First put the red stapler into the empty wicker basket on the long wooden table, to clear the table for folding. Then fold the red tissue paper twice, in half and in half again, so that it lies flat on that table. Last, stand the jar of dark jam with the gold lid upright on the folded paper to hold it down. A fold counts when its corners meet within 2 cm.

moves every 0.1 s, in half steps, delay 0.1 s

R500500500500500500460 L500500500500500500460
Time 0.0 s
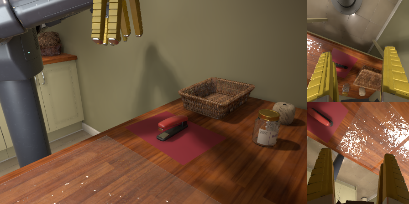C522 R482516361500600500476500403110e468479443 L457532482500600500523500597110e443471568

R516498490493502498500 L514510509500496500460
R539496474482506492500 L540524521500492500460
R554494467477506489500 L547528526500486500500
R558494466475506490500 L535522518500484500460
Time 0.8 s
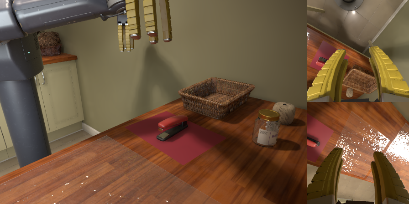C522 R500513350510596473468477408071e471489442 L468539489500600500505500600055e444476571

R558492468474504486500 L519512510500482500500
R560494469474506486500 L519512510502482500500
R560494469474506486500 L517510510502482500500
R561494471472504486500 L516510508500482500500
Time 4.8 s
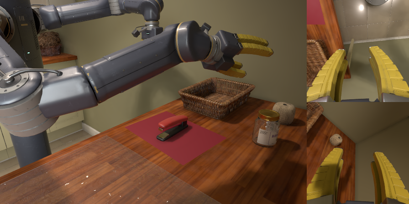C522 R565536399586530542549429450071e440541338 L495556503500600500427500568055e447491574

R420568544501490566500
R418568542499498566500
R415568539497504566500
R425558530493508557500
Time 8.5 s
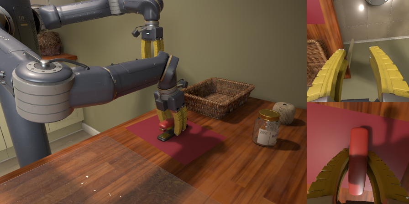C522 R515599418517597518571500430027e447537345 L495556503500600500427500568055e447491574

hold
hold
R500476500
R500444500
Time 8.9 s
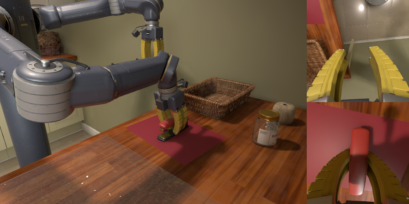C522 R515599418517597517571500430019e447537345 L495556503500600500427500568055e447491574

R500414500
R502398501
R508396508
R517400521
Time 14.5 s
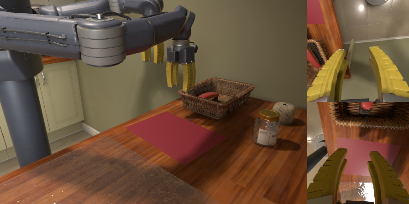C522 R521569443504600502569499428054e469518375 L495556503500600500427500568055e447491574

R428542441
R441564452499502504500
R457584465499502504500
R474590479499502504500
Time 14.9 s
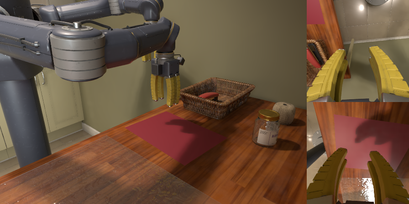C522 R507580431501600501567499426054e461522359 L495556503500600500427500568055e447491574

R487586491
R495568497
R498546500
R500524500
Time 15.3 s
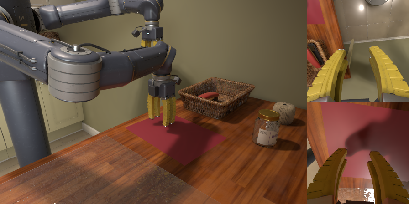C522 R504597429500600500567500426054e457532357 L495556503500600500427500568055e447491574

hold
hold
hold
R500502500
R500508500
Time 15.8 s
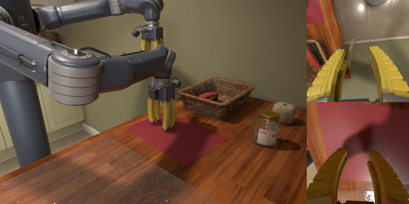C522 R504599429500600500567500426054e457534357 L495556503500600500427500568055e447491574

R500510500
R500510500
R500510500
R500510500
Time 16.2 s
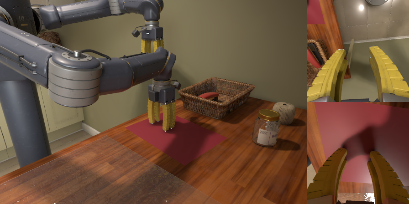C522 R504601429500600500567500426054e457535357 L495556503500600500427500568055e447491574

R500500500
hold
hold
hold
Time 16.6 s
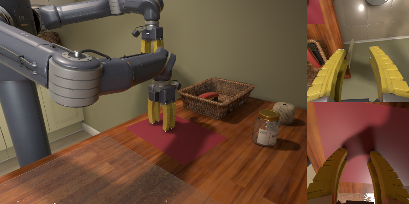C522 R504601429500600500567500426054e457535357 L495556503500600500427500568055e447491574

hold
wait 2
R499502502
R488504509500498500500
R474502519500496500500
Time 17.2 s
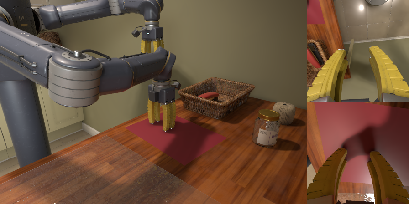C522 R504601430500600500567500426054e457535357 L495556503500600500427500568055e447491574

R461502528500494500500
R453502534500492500500 L500502498500500500503
R453502534500492502500 L498514484
R460502530500494502500 L498530467
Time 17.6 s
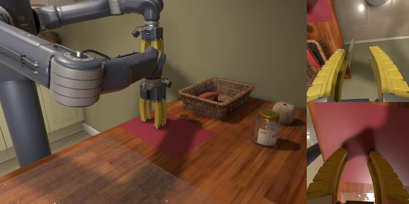C522 R495601436500600500570500429053e457536358 L495556503500600500427500568056e447491574

R474502521500496500500 L498546449497500495500
R484500512500496500505 L496558433491500490500
R488482503498498500500 L497566427487500487500
R484466500495500497500 L496568425484500485500
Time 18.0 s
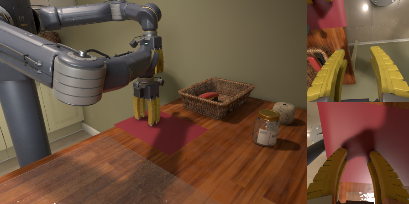C522 R490601440500600500573500431054e458536360 L494567490505600496427506568059e450499569

R460468497489500488500 L496566425484500483500
R435482493481498480500 L496568423483500481500
R424496491478498476500 L491574430483500481500e500584484
R424502493478500476500 L486574442484500483500
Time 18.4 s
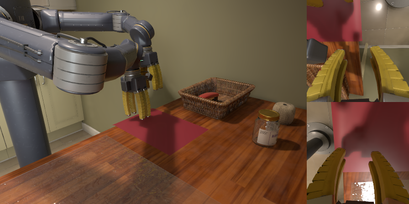C522 R479595439512599489572484433060e460530360 L494582474517597485429523566059e452513563

R431504494479500480500e523486538 L483568457487500487500
R443504495485500487500 L485554471492500492500
R463500501490498494500 L495534487
hold
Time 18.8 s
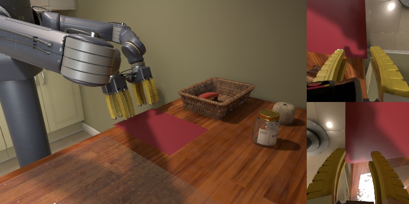C522 R466596437523595479569469434060e463527364 L490595465525593474433536565059e451529563

R495498505495496495500
L504502499
R497498505
R497498505 L506502501
R494502501495498495500 L512506505512488505500
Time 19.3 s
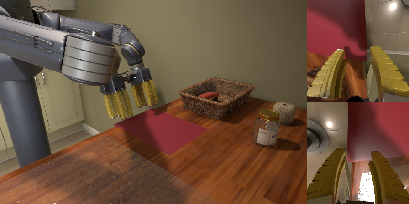C522 R465596437523595479569469434060e463527365 L490596465525593473434537565059e450531563

R489508498495500495500 L517510512514486507500
R489516498 L517518510
R492524502 L512526505
R502530500 L502530501
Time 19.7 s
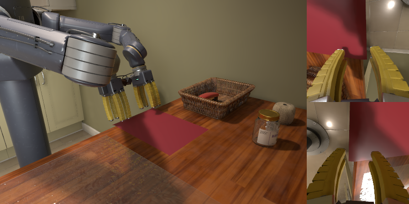C522 R463599437523595478568468434060e463528365 L492599467525594478431533564059e451530561

R503532497 L502530500
R507522494 L505522497
R512512489 L510512491
R517502484 L517502486
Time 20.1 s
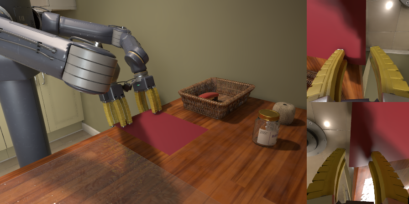C522 R465604436525594477568466435060e463532366 L493604466524595480429531563059e451533559

R520496481500500500477 L519500483500500500478
R515486486 L516490488
R505478497500500500460 L505480495500500500460
R488486511500500500460 L490484511500500500460
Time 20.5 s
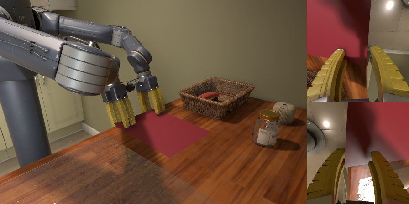C522 R468602433525594477568466435056e461531362 L496603463524595480429531563059e452533555

R478500520500500500463 L476496522500500500460
R483502516 L481502517500500500468
hold
hold
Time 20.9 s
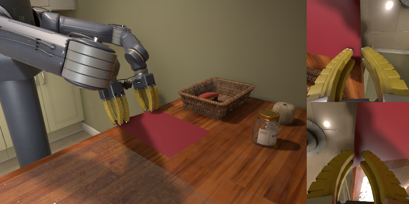C522 R465601435525594477568466435016e463530365 L493602466524595480429532563016e451531558

R500500502500500500484 L500500502500500500484
hold
R500500500 L500500500
hold
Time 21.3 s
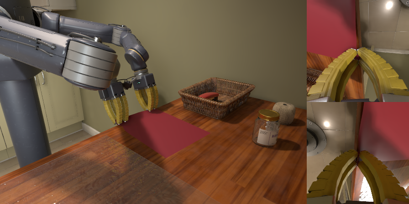C522 R465601436525594477568466435001e463530366 L493602466524595480429531563000e451531559

R500498500500500502500 L500498500502500501500
R500482500505500505500e492496485 L500482500506500507500
R500466500511500512500e487488470 L500466498511500512500
R498460500517500519500e480484458 L500458498516500517500
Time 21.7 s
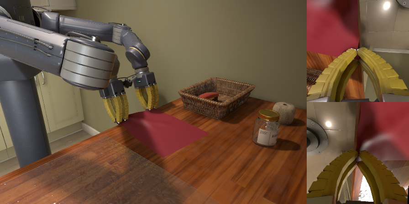C522 R464599436522595479569470434001e463529364 L493599466521596483428527564000e452529557

R499458502520500522500e474486453 L500458500520500522500
R498458500522500524500 L500458500523498525500
R498460500524500523500 L498458500523498525500
R500460500524502523500 L498458500523500525500
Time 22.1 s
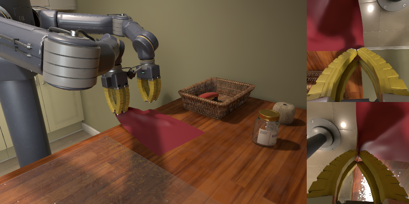C522 R464589436506600494572492432001e457526355 L493590466504600498425505566000e456517547

R499456502522500524500 L500456500522500524500
R499452502519500520500 L500452500519500520500
R499454502514500515500 L498454499514500515500
R500472502508500508500 L500472500508500508500
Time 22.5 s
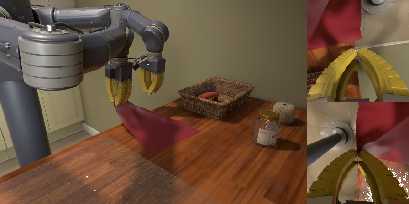C522 R464579436490599510572514432001e452523347 L493580466488599512426483565000e457506533

L500490500
R500500500
hold
hold
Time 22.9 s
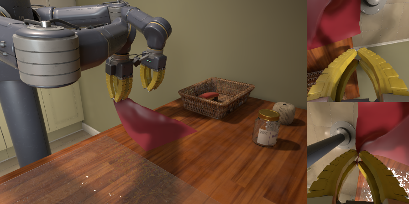C522 R464577436488598512571517432001e451521345 L492577466485598514427480565000e456503529

hold
hold
hold
hold
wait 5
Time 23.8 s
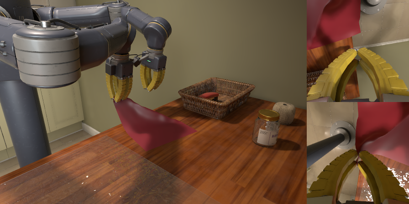C522 R464577436488599512571517432001e451521345 L493577466486598514427480565000e456503529

hold
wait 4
L497506505494500493540
L492512508488500486540e501522557
L490514511481500482540
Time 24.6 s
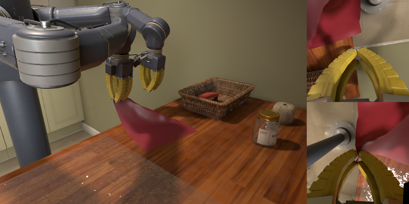C522 R464577436488599512571517432001e451521345 L492578467489599512426484565000e457503532

L490514509478500476540
L490514509477500475540
L491514504476500475537
L492512502476498475500
